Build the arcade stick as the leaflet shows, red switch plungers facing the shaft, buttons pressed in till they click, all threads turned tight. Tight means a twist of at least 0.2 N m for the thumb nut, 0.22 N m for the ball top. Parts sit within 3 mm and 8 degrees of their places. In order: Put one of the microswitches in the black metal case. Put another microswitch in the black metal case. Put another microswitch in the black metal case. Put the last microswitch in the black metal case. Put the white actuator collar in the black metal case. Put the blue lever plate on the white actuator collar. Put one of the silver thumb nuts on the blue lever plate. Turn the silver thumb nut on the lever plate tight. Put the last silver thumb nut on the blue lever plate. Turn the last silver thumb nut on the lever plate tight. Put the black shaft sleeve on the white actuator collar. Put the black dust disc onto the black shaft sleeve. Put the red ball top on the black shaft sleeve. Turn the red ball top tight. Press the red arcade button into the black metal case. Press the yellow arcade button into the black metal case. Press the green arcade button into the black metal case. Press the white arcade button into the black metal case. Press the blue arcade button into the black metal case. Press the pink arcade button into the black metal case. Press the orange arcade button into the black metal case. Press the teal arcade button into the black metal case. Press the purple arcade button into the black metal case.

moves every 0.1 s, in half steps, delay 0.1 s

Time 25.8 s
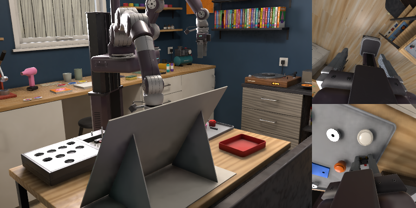C514 R501608511500600500473500404027e486498554 L568545689500600500467500406094e523436704

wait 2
R496476502500516500500
R490454501500534500500
R469438499500558500500
R448430495500578500500
R427432490501590498500
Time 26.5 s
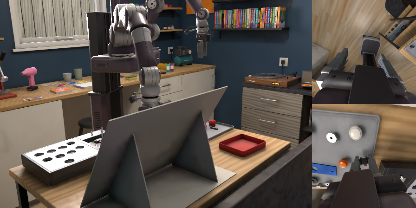C514 R497598510500600499445500417027e484491555 L568545689499600500467500406094e523436704

R414438489501596498500
R405446488503598499500
R403450487502598501500
R402456486502598501500
R399460486500598500500
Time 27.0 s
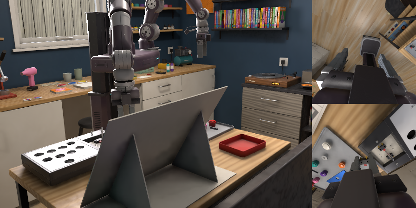C514 R475584506501600500401501489027e470479556 L568545689499600500467500406094e524436704

R399466486500596500500
R401478487500592500500
R418500489502576501500
R442526493502554501500
R469552496499528502500
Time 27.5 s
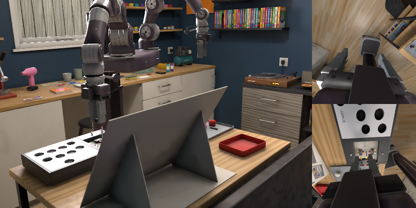C514 R451580502501600501422500563027e456477556 L568545689500600500467500406094e524436704

R487568498
R497564501497502501500
R501552503
R501532503
R501516503
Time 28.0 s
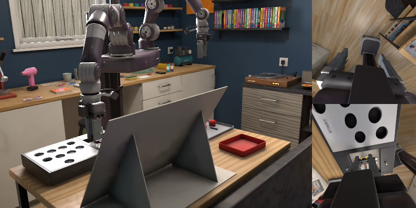C514 R449595501500600500428500569027e454489552 L568545689500600500467500406094e524436704

hold
R499500502
R499498502
hold
R501500503
R501512503
R499524502
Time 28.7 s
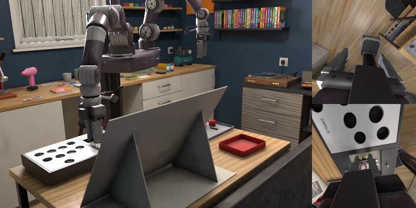C514 R449597501500600500428500569027e454490551 L568545689500600500467500406094e524436704

R499526502
R499522502
R499512502
hold
hold
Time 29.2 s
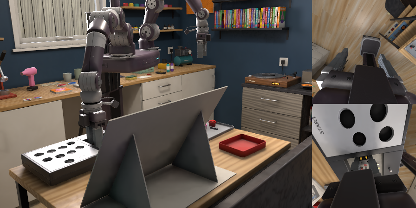C514 R449602501500600500428500569027e454495550 L568545689500600500467500406094e524436704

hold
R499500502
R499498502500500500510
R499496502500500500506
hold
hold
